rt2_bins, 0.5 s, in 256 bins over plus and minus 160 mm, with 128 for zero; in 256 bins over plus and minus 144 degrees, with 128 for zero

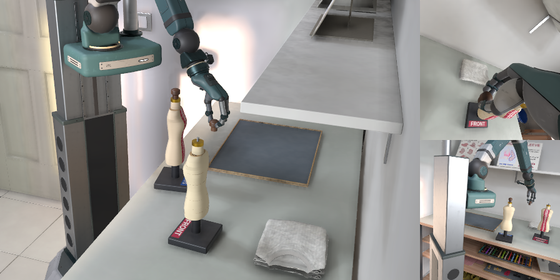R 615 79 304, 0 1 -100, 99 10 0, 21, tips 15 28 125, 24 62 125, 6 65 126. Base. Camera 1679 -737 861, -73 55 -42, 59 81 3

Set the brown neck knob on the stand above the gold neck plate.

0 182 69 168 128 128 121 239 128 128 128 128 128 128 128 128 128 128 128 128
